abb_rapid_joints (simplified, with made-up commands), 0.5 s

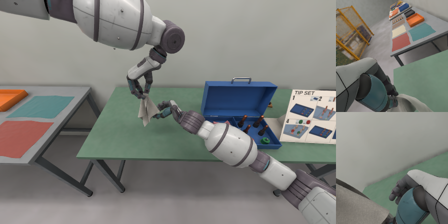R joints 58 35 -54 113 -164 44 -73, 723 61 143, 22 84 -50, 97 -25 0, 46, tips 22 25 153, 30 91 154, 6 92 154. L joints 141 22 -120 99 108 -105 172, 666 112 311, 1 0 -100, 28 -96 0, 0, tips 21 -47 154, 30 -62 155, 6 -60 154. Torso joints 480. Base. Head 0 44. Camera 198 0 646, 72 0 -69, 0 -100 0
T_ROB_R: MoveAbsJ [58.0,35.3,-54.2,113.1,-164.1,43.7,-73.0], v10, fine, tool0;
T_ROB_R: g_MoveTo 46.0;
T_ROB_R: Set_thumb [21.6,24.9,153.0];
T_ROB_R: Set_index [29.7,91.2,154.4];
T_ROB_R: Set_middle [6.1,91.5,154.0];
T_ROB_L: MoveAbsJ [140.6,21.8,-120.4,98.7,108.3,-105.1,171.9], v10, fine, tool0;
T_ROB_L: g_MoveTo 0.0;
T_ROB_L: Set_thumb [20.6,-46.8,153.9];
T_ROB_L: Set_index [29.9,-62.0,154.7];
T_ROB_L: Set_middle [5.6,-60.2,154.5];
Set_torso [479.6];
Set_base [0.0,0.0,0.0];
Set_head [0.0,44.0];

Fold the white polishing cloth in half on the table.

T_ROB_R: MoveAbsJ [57.5,34.6,-53.7,113.0,-164.3,44.0,-73.5], v10, fine, tool0;
T_ROB_R: g_MoveTo 46.2;
T_ROB_R: Set_thumb [20.9,24.8,152.5];
T_ROB_R: Set_index [29.6,91.3,154.3];
T_ROB_R: Set_middle [6.1,91.1,153.7];
T_ROB_L: Set_thumb [24.4,-73.7,143.1];
T_ROB_L: Set_index [28.9,-44.4,147.3];
T_ROB_L: Set_middle [6.5,-53.1,150.6];
Set_base [-0.2,0.0,0.0];
